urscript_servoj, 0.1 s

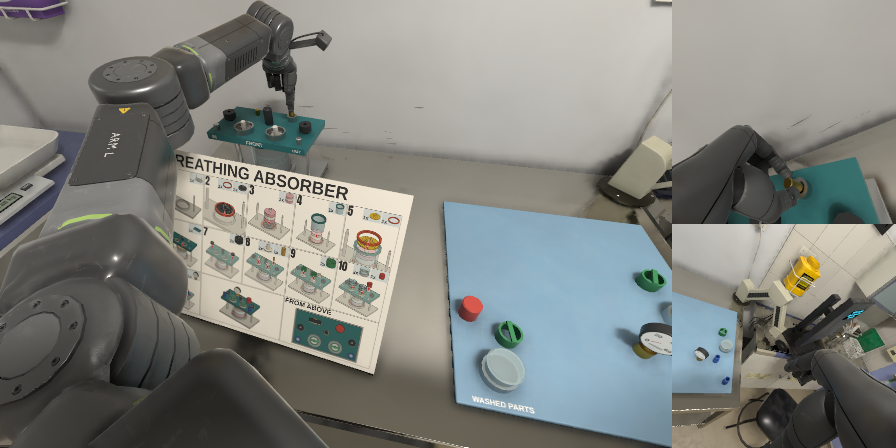R joints 122 65 -60 94 89 -115 28, 365 -386 483, 0 0 -100, 100 0 0, 96, tips 15 -12 123, 21 106 124, 4 106 125, -13 107 122, -28 104 102. L joints 101 60 -100 46 74 -61 34, 566 656 192, 1 2 -100, -72 -69 -2, 3, tips 16 -33 124, 16 -56 125, 6 -45 63, -10 -43 56, -22 -42 51. Torso joints 376. Base. Head 41 45. Camera 53 54 549, 53 46 -71, 66 -75 0
servoj([2.1241, 1.1347, -1.0463, 1.6373, 1.5585, -2.0103, 0.4898]) # right
rq_move(0) # right
set_thumb([0.015, -0.012, 0.123]) # right
set_index([0.021, 0.106, 0.124]) # right
set_middle([0.004, 0.106, 0.125]) # right
set_ring([-0.013, 0.107, 0.122]) # right
set_little([-0.028, 0.104, 0.102]) # right
servoj([1.7639, 1.0462, -1.7458, 0.8018, 1.2862, -1.0564, 0.5987]) # left
rq_move(247) # left
set_thumb([0.016, -0.033, 0.124]) # left
set_index([0.016, -0.056, 0.125]) # left
set_middle([0.006, -0.045, 0.063]) # left
set_ring([-0.010, -0.043, 0.056]) # left
set_little([-0.022, -0.042, 0.051]) # left
set_torso([0.376])
set_base([0.000, 0.000, 0.0000])
set_head([0.7196, 0.7868])

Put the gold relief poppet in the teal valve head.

servoj([1.7550, 1.0485, -1.7476, 0.8086, 1.2795, -1.0478, 0.6116]) # left
rq_move(254) # left
set_thumb([0.017, -0.041, 0.122]) # left
set_index([0.017, -0.049, 0.123]) # left
set_middle([0.006, -0.044, 0.063]) # left
set_ring([-0.010, -0.043, 0.055]) # left
set_little([-0.021, -0.042, 0.051]) # left
set_base([0.000, 0.000, -0.0006])
